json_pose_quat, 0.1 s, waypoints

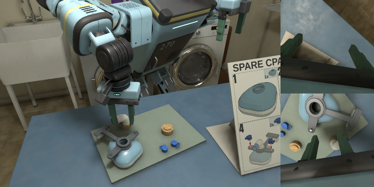R 407 -517 94, 1 1 -100, -72 -69 -1, 43. L 429 -49 257, 0 0 -100, 0 100 0, 110. Camera 820 -745 495, -68 49 -55, 61 79 -4
{"right": {"position": [0.407, -0.517, 0.094], "rotation": [0.004, -0.920, 0.392, -0.001], "gripper": 0.043}, "left": {"position": [0.429, -0.049, 0.257], "rotation": [0.000, -0.001, 1.000, -0.001], "gripper": 0.110}}

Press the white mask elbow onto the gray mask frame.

{"right": {"position": [0.371, -0.491, 0.091], "rotation": [0.006, -0.732, 0.682, 0.003]}}
